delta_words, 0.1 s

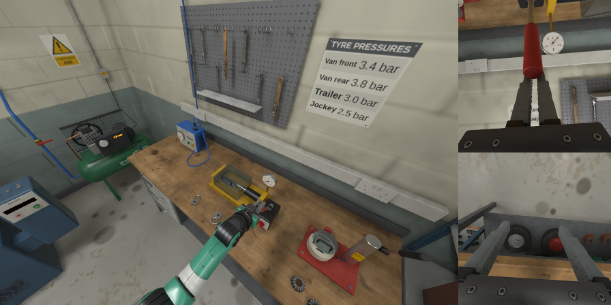R 83 867 25, 0 100 0, -77 0 63, 80. L 137 600 380, 58 42 70, -77 1 64, 8. Base. Camera 1850, 0 64 77, 100 0 0

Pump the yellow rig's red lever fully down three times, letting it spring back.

R left 2 down 1 near 2 tipaway 0 L left 36 down 55 near 44 tipnear 2 tipleft 2 open 1 B500500500
